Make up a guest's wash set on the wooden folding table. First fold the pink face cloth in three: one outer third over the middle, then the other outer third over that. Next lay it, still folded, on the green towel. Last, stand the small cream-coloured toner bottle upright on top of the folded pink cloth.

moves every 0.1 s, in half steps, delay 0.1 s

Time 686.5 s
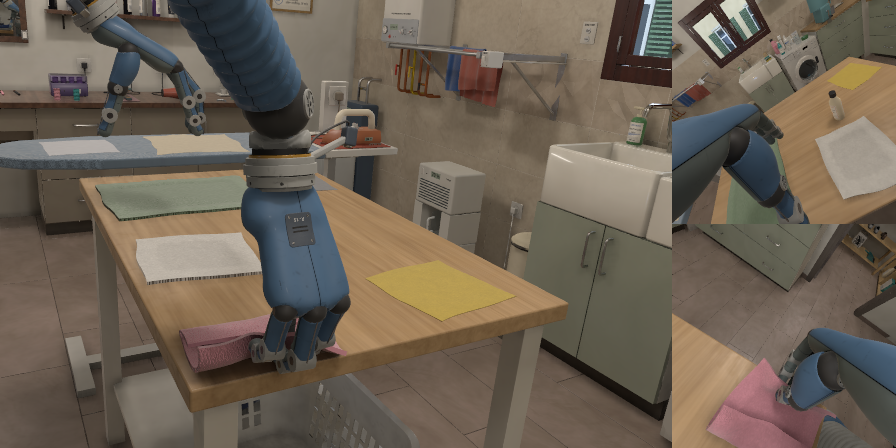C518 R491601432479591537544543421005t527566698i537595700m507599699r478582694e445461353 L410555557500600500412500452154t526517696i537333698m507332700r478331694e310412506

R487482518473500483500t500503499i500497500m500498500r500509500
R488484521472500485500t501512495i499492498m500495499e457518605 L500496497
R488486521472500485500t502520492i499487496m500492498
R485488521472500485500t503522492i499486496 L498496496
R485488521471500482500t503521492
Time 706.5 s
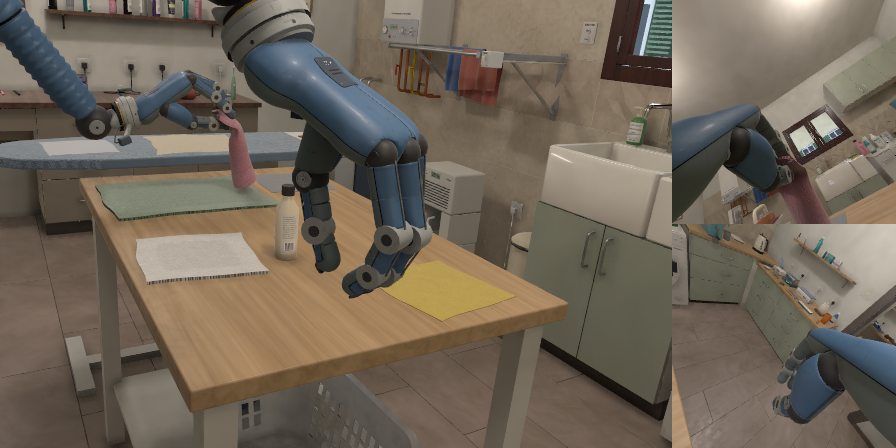C518 R508557393500600500588500452029t527547698i537602700m507602700r478602694e444452308 L434560634580541544464591481004t525444699i537414701m506414702r478418694e312484553

hold
L498494496
hold
hold
hold
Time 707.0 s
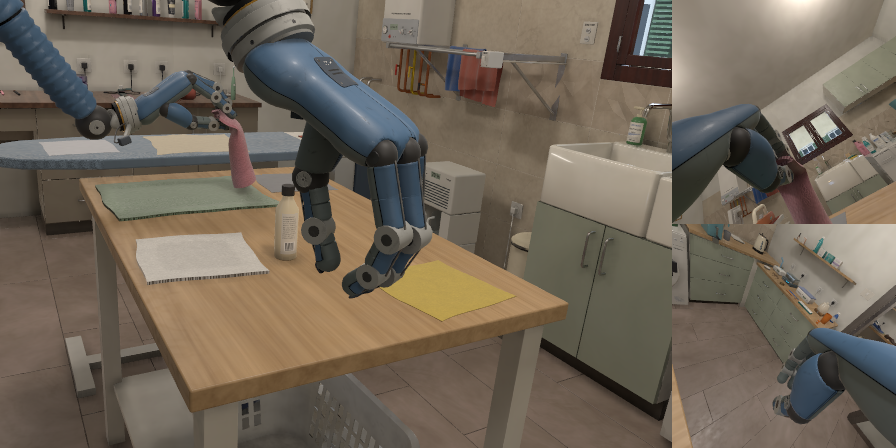C518 R508557393500600500588500452029t527547698i537602700m507602700r478602694e444452308 L434560634580541544464591481004t525444699i537414701m506414702r478418694e312484553

hold
hold
hold
hold
hold
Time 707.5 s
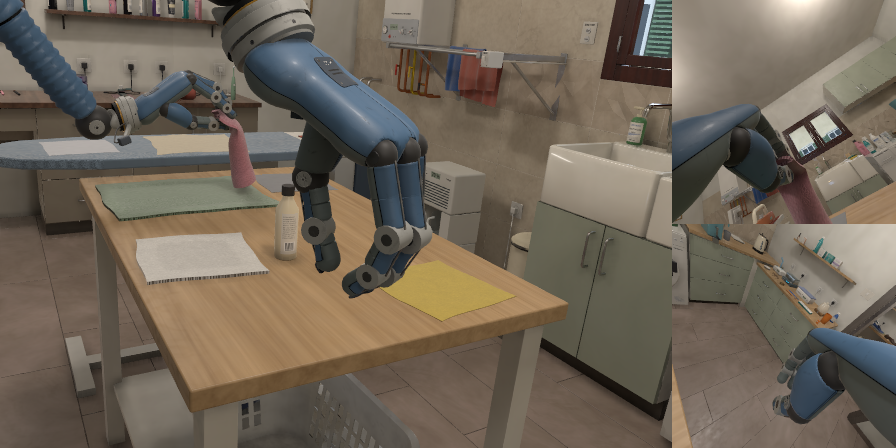C518 R508557393500600500588500452029t527547698i537602700m507602700r478602694e444452308 L434560634580541544464591481004t525444699i537414701m506414702r478418694e312484553

hold
hold
hold
L480506486
L461518475499500502500
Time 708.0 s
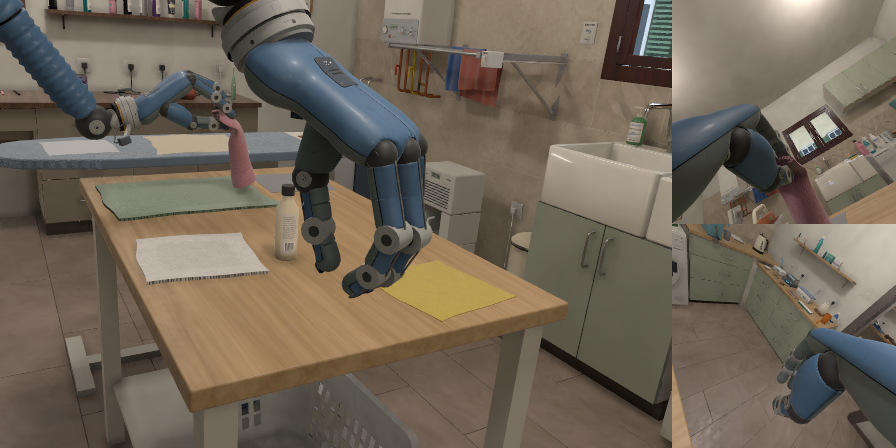C518 R508557393500600500588500452029t527547698i537602700m507602700r478602694e444452308 L434560634580541544464591481004t525444699i537414701m506414702r478418694e312484553

L443530466498500503500
L437532465498500503500e473502507
L434536462497502505500e469504509
R500498497 L434538462495502507500e470502508
L436538462495502507500e473504507
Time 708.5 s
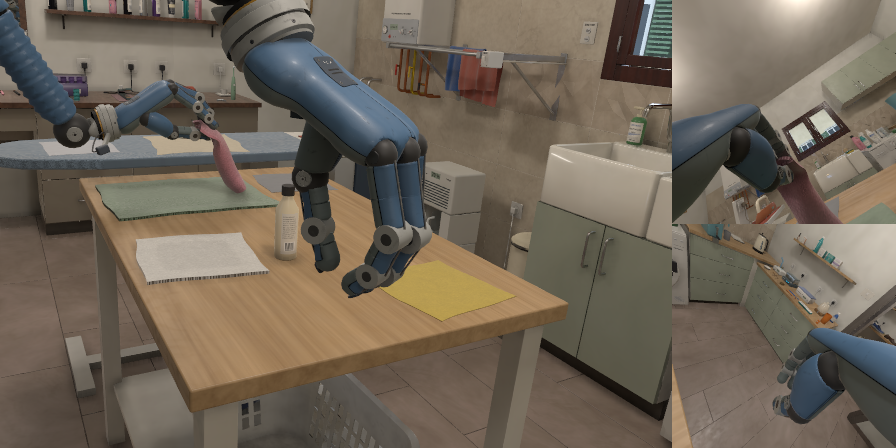C518 R508556393500600500588500452029t527547698i537602700m507602700r478602694e444452308 L421567627578544544461590479004t525444699i537414701m506414702r478418694e304482555

L436540462496502509500
L436542462495502511500
L440544464492502511500
L443548466492502511500
L446554469492502514500
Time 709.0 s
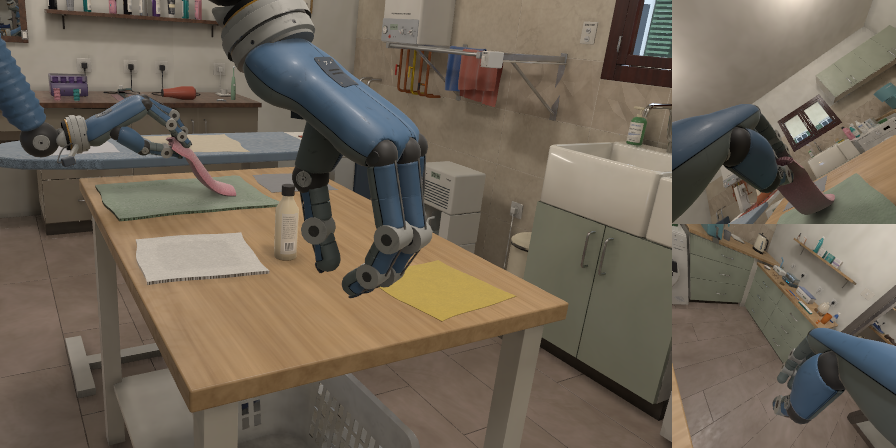C518 R508557393500600500588500452029t527547698i537602700m507602700r478602694e444452308 L406578619575551542455586475004t525444699i537414701m506414702r478418694e296480557

L452554471492502514500
L457554474492502514500
L465552477493500513500
L470550481495500511500
L477546484493500510500
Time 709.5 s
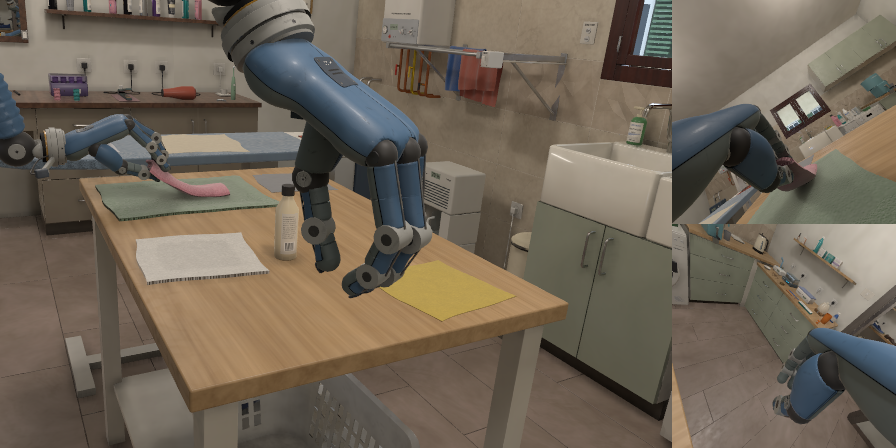C518 R508557393500600500588500452029t527547698i537602700m507602700r478602694e444452308 L395592613570561538446579471004t525444699i537414701m506414702r478419694e293481557

L479540488494500508500
L487522491
Li499516494
L498496496500500503500
hold
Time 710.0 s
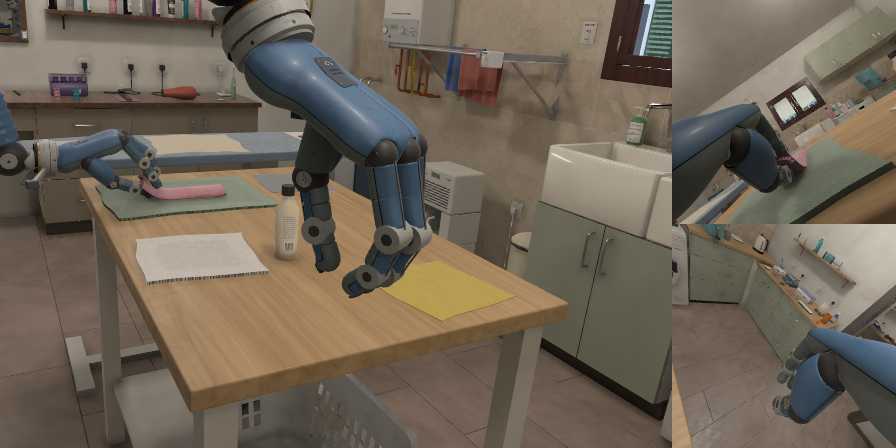C518 R508557393500600500588500452029t527547698i537602700m507602700r478602694e444452308 L391601611567565536443576469004t525444699i537415700m506414702r478419694e294484558

hold
L512482504t503474491i499512495m501508495r500498500
L522470511t502491496i500498498m501495497r500490500
L522470511t501510499i500489499m501478501r500475500
L506482502t501517500i500480500m501485499r500479500
